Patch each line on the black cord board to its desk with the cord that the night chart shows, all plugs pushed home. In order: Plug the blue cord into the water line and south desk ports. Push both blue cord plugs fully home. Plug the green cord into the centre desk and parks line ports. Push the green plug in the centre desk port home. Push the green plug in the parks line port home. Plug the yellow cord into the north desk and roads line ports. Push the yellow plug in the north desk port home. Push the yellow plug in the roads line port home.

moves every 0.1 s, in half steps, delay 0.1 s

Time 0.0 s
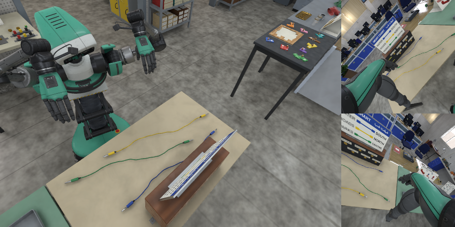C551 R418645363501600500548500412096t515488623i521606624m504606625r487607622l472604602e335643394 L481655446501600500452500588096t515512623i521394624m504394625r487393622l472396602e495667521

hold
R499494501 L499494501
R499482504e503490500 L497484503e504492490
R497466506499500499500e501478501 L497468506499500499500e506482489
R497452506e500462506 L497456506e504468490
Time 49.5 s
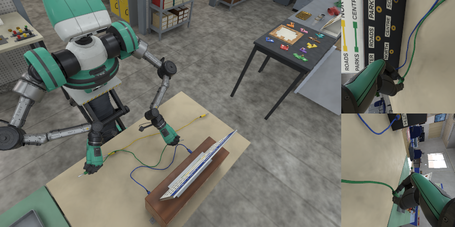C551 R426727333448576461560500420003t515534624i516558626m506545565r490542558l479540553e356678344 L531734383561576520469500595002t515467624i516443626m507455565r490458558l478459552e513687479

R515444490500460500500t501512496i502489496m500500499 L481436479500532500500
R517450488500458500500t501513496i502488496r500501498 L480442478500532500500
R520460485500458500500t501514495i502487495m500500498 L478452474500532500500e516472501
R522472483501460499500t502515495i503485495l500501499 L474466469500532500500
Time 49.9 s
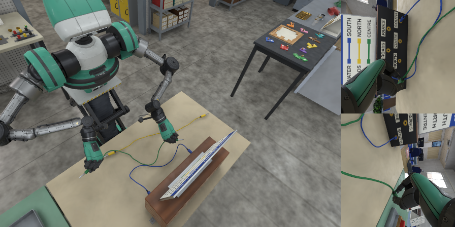C551 R429717331459576450578500437002t515534624i516557626m506545564r490542557l478541552e348669343 L528723379564576508487500599002t515467625i516443626m507455565r490458558l478459553e517682481

R526482478501460499500 L472476465500534500500
R531492477501458499500 L469486460499534501500t501489497i501511496
R532496475501458499500 L468492458499532501500t501490497i501510497
R531498474501458499500 L467496457499532501500t501488497i502511496m500500499l500500499
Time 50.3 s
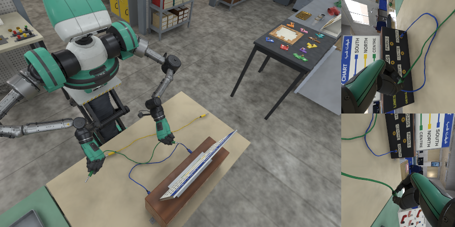C551 R436712326477576440594501465002t515534624i517557626m506545563r490543556l478542551e342662345 L522716371564576492513500599002t515467625i516443626m507455565r490458558l478459553e518678480

R531498474501460499500 L467494457500532500500t501487496i502513496r500500499
R531498474500460497500 L468494458500532500500t501489497i502512496l500499499
R532498472500458497500 L468494458499532501500t501487496i502513495m500500499r500499499
R532498472500458500500 L468494458499532501500t501486496i502514495
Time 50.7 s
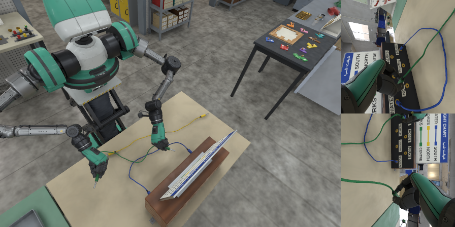C551 R442712322492577436599501489002t515534624i517557626m506545563r490543556l478542551e338659346 L516715363562576480531499595002t515467625i516443626m507455564r490458557l478459552e518677475

R532498472500458500500 L468498458500532500500t501484495i502515494r499499499
R532498472501458499500 L468502455500534500500t502483495i503517494
R531498471501458499500 L474510458499532501500e498484470
R531498471501458499500 L484524462499526501500
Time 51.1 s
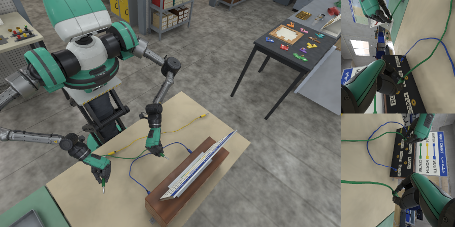C551 R449711316511576436598501518002t515534624i517557626m506545563r490543556l478542551e338657346 L510715354556576467552499586002t514467625i516444626m507455563r490457556l478458551e518675469

R532498472500458500500 L495540468499520501500
R533496471500460500500t503515495 L505550474499514501500
R533498471500460500500 L510554481500510500500
R535502470501460499500 L514558486500506500500
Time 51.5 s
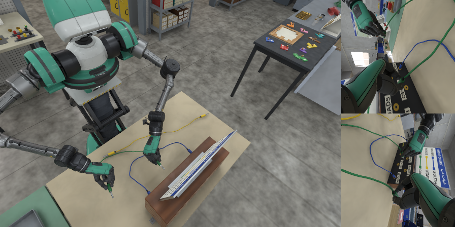C551 R456711311528577443589501545002t515534624i517557626m506545563r490543556l478542551e342659344 L507721346549577458566500575002t514467625i517444626m507455563r489457556l478458551e516674464

R538504467501464499500 L512556487t502487496i501512495m500500499
R538508467499470499500e555522483 L513550490499502499500t502491498i500509497
R532510470499478499500 L508538491499504499500m500500501r500501501
R521508481499488499500 L507522496l501501501
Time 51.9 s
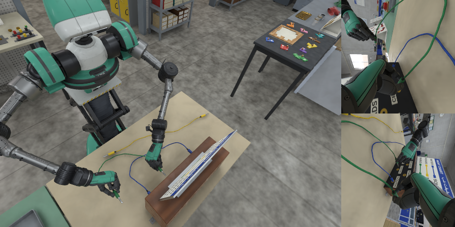C551 R465712304543577453574500568002t516534624i517557626m506545563r490543556l478542551e352663340 L509733342547577456569500573002t515467625i517443626m507455563r489457556l478458551e513678461

Rt502511497i500490496 Lt501491497m500500502
Rt502507498i499493497
Rm500500501r500500501l501499501
Ri501493498m500500502
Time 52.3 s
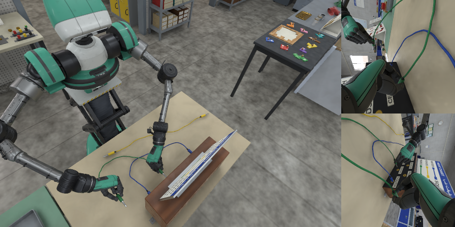C551 R468713301546576455570500572002t517534624i516558626m506545563r490543556l478542551e356665339 L510736342547576455570500572002t515467625i516443626m507455564r490458557l478459552e513678460

hold
hold
hold
R500498500500498500500
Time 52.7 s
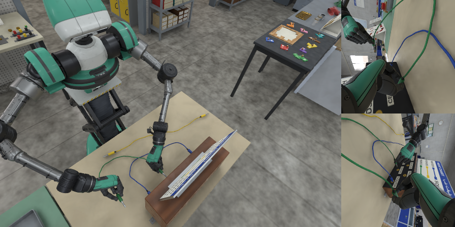C551 R468713301546576455570500572003t517534624i516558626m506545565r490543557l479541552e356665340 L510736342547576455570500572003t515467625i516444626m507455565r490458557l478459552e513678460

L503498497
Rt499507498r500500501l500500501 L507498490501498501500
L508496483502498504500
L511496480502498504500
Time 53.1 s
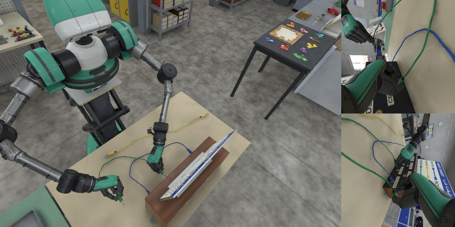C551 R468713301546576455569500572003t517534624i516558626m506545565r490543558l478541552e356665339 L511736341546577456569500572003t515467625i516444626m507455565r490458557l478459552e512678459

L511496483
L508498489
L506498494
L501498499501500501500
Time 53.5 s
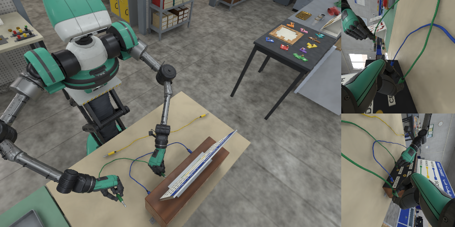C551 R468713301546576455569500572003t516534624i516558626m506545565r490543558l478541553e356665339 L513736338545578457569500573003t515467625i516444626m507455565r490458557l478459552e511677456

hold
L500500500
hold
Lt500491498r500500501
L503500500
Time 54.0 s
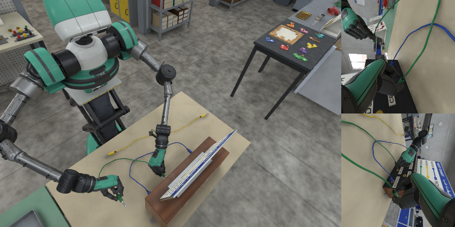C551 R468713301546576455569500572003t516534624i516558626m506545565r490543558l478541553e356665339 L513736337545578457569500573003t515467625i516444626m507455565r490458557l478459552e511677455

L504500498
L507500496
L507500493
L508498491
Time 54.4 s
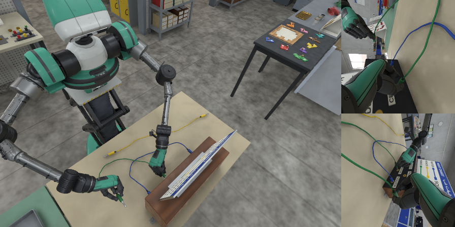C551 R468713301546576455569500572003t516534624i516558626m506545565r490543558l478541553e356665339 L514736337545578457569500573003t515467625i516444626m507455565r490458558l478459552e511677455

Rt498507498 L508498491
L506498494
hold
hold
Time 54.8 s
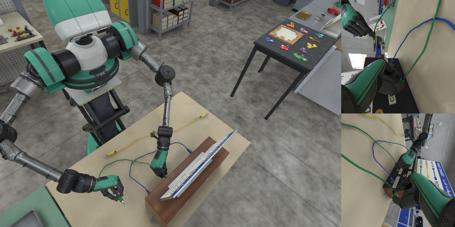C551 R468713301546576455569500572003t515534624i516558626m506545565r490543558l478541553e356665339 L516736335545579457569500573003t515467625i516444626m507455565r490458558l478459552e510677453

hold
hold
Rt501507498
L503498500
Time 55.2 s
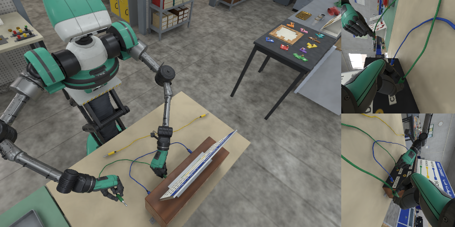C551 R468713301546576455569500572003t514534624i516558626m506545565r490543558l478541553e356665339 L516736335545578457569500573003t515467625i516444626m507455565r490458558l478459552e510677453

hold
hold
L501500499t499489496i502511496
Lt499487496i502512496r500500499
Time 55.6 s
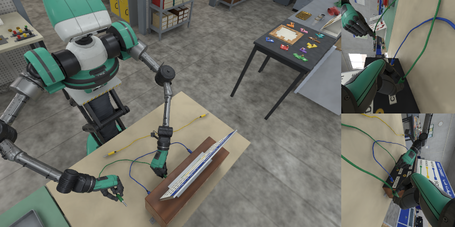C551 R468713301546576455569500572003t515534624i516558626m506545565r490543558l478541553e356665339 L516736335545578457569500573003t515467625i516444626m507455565r490458558l478459552e510677453

Lt500489497i502511496m500500499
Lt500495499i501504499
Lt500501500i500499500m500500501r500500501
Lt500501500i499498500m500500501
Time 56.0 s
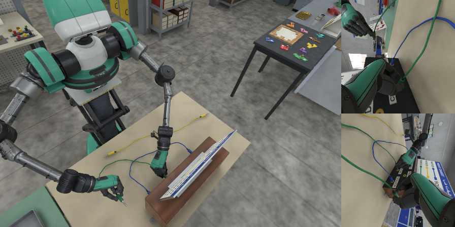C551 R468713301546576455569500572003t515534624i516558626m506545565r490543558l478541553e356665339 L516736335545578457569500573003t515468625i516444626m507455564r490458558l478459552e510677453

Lt500502500i499498500
Lt500502500i499498500
Lt500504500i499495500
Li499493499m500500502r500502503l500501502
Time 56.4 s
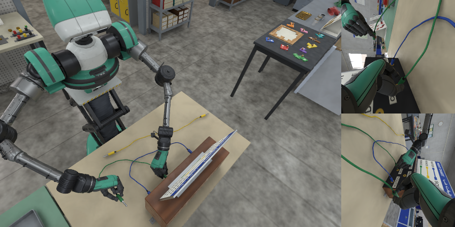C551 R468713301546576455569500572003t515534624i516558626m506545565r490543558l478541553e356665339 L516736335545578457569500573007t515470625i516441626m507455565r490458558l478459552e510677453

Lt500501499m500503505r500501505l501503503
Li500497499m499502505r500500504l500501505
Lt500498500m499500503r500499503
L497500503t500499500m500500502r500500502l500500503
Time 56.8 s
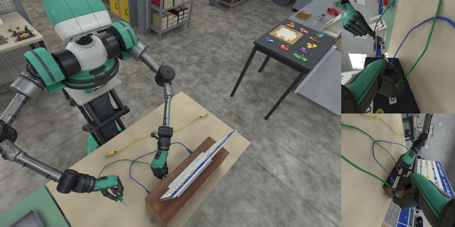C551 R468713301546576455569500572003t515534624i516558626m506545565r490543558l478541553e356665339 L516736335545578457569500573010t515472624i515435625m506457570r490459563l478461556e510677453

L496500504m500500502e506492503
L493502510m500500502r500501501l501500502e509494508
L489502517m500500502r500501501
L485504522i500501500m500500502
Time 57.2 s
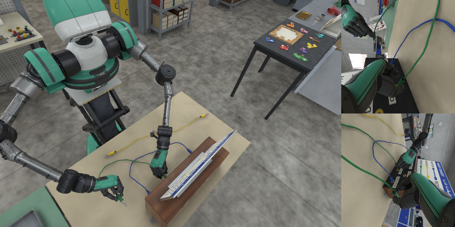C551 R468713301546576455569500572003t515534624i516558626m506545565r490543558l478541553e356665339 L515736336545578457569500573010t515471624i515435625m506457572r490459565l479461559e510676453

Rt502507498 L486504520r500500501
L490502513
Lm500499501
hold
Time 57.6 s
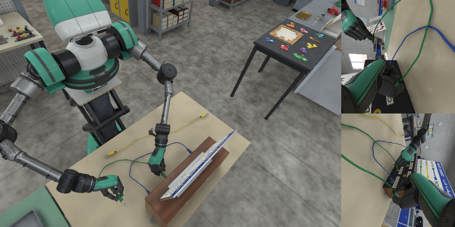C551 R468713301546576455569500572003t516534624i516558626m506545565r490543558l478541553e356665339 L513737340545578457569500573009t515471624i515436625m507457573r490459566l479461560e512677457

hold
L499502501t500496500i500503500
L499504501t500495500i500504500
Lt500495500
Lt500495500i500504500
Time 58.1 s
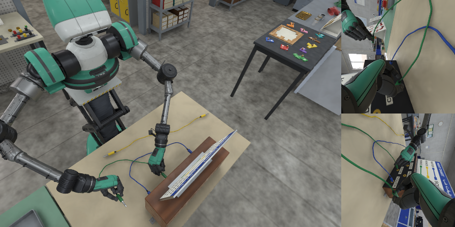C551 R468713301546576455569500572003t516534624i516558626m506545565r490543558l478541553e356665339 L512737340545578457569500573006t515468624i515438625m507456574r490459566l479461560e512677457

Lt500496500i500504500
Lt500496500i500504500
Lt500495500i500504500
Lt500495500i501504500
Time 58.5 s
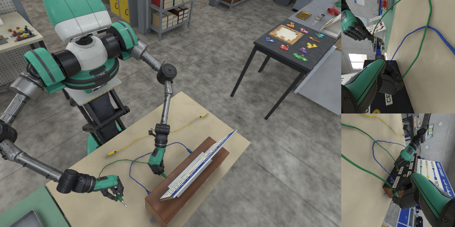C551 R468713301546576455569500572003t516534624i516558626m506545565r490543558l478541553e356665339 L512738340545578457569500573000t515463624i516442625m507456574r490459566l479461560e512677457

L501496499t500498499i500502499
L501494496t500492498i501508498m500500499r500500499l500500499
L505496491t501488496i502512496m500500497r500500497l500500497
L510498490t501487496i502512496
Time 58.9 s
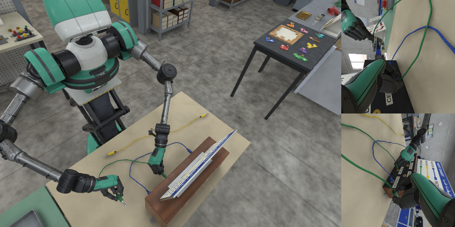C551 R468713301546576455569500572003t516534624i516558626m506545565r490543558l478541553e356665339 L512737340545578457569500573000t515461625i516444626m507456574r490459566l479461560e512677457

L515498490t501487495i502513495m500500497r500500497
R500500500 L517496488m500500497r500500497l501499498
Rt499507498 L518498487m500500497l501499498
L517496488m500500497r500500497l501499498
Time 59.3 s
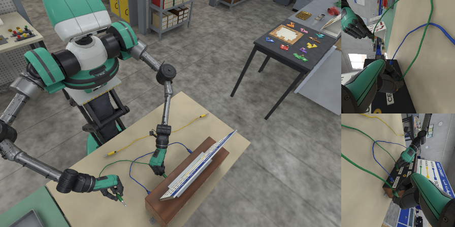C551 R467713301547576455569500572003t516534624i516558626m506545565r490543558l478541553e356665339 L514737338545579457569500573000t516461625i516445625m507456570r490460562l479460556e511676455

Li502512496m500500497l500500498
Lm500500497r500499497l500500498
hold
Lm500500497r500499498l500499498
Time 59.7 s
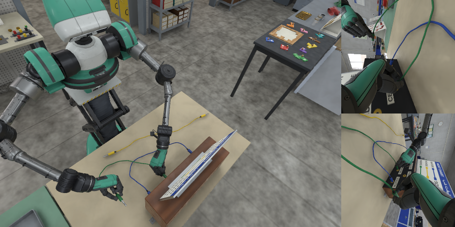C551 R467713302547576455569500572002t515534624i516558626m506545565r490543558l478541553e356665340 L515737337544579457569500572000t517461624i516445626m507456566r490459558l479460553e511676454

hold
L514498491
L520496485m500499498r500499499l500499499
L525496483
L528496480
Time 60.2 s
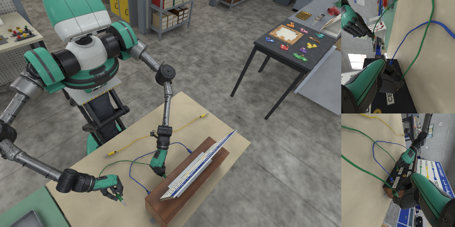C551 R467712302547576455569500572002t515534624i516558626m506545565r490543558l478541553e356665339 L515737337544579458569500572000t518461625i517446626m507456563r490458557l478459552e510676454

L521498484
L517496488
L513496495497498497500
Rt501507498 L504498501
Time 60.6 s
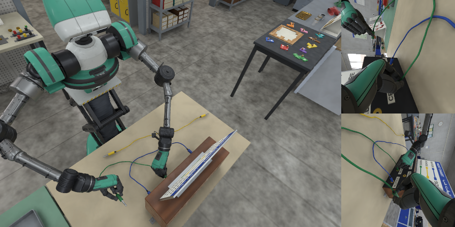C551 R467712302547576455569500572002t515534624i516558626m506545565r490543558l478541553e356665339 L517737335544579458569500572000t518461625i517446625m507455562r490458556l478458551e509677452

L499498504
hold
hold
hold
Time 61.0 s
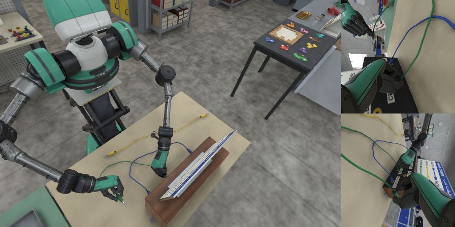C551 R468713301546576455569500572003t515534624i516558626m506545565r490543558l478541553e356665339 L516737336545578457569500573000t516461624i516446626m507455562r490458556l478458551e510677453

L499496501t500487496r499499499
L496494504t500494498i501505498m500500502r499500501l501501501
L492486509t499506500i499493500m500501507r500501504l501501503
L488472513t499515500i499486500m499501510r500501506l501502507e514482514
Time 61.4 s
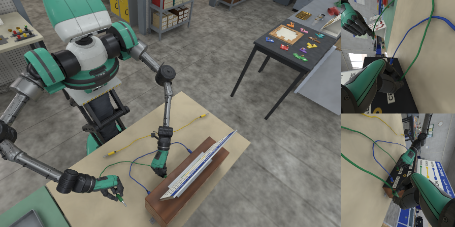C551 R468713301546576455569500572003t515534624i516558626m506545565r490543558l478541553e356665339 L516737336545578457568500573000t516461625i516445626m507455563r490457556l478458551e510677454

L481452517t499516500i499485500r500501505
L478440523i499489500m500500505
L474426533t500504500i500496500m500500502r500500502l500501502
R503500503 L478416540m500500502r500500502
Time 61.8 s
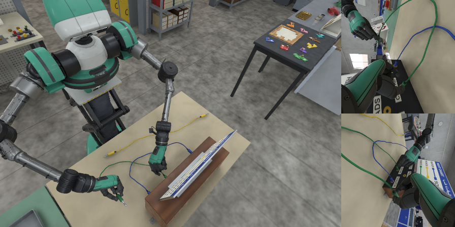C551 R467713301547576455569500572003t515534624i516558626m506545565r490543558l478541553e356665340 L513729339546578457569500573018t515476625i515430626m506456573r490459562l479460558e514673457

R513500515 L497428547r500500502
R525500532 L518452553r500500502l500500501
R542500554 L539476554501502499500
R555500570 L551488554r500501501
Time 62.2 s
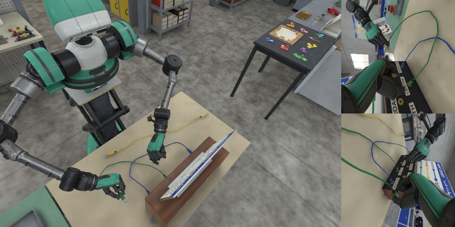C551 R469713303547576455569500572003t515534624i516558626m506545565r490543558l478541553e357665339 L511716347546578457568500573019t515477625i516429626m506456574r490459564l479461559e519668467

R562500579 L555496553r500501501e517484555
R562502579e538502492 L555498553500500500500
R564502581 L555498550499500499500
R564502578500500500500 L555496550
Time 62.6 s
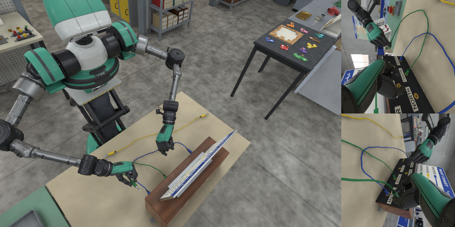C551 R481714319546577455569500572003t515534624i516558626m506545565r490543558l478541553e363666338 L522713359546577457569500572019t515477625i516429626m506456574r490460566l478461560e523665478

R563510561 L555498553
R563516538 L553498551500502500500
R553522509 L548500546
R538522492t501508498i501490497 L540498536499500499500
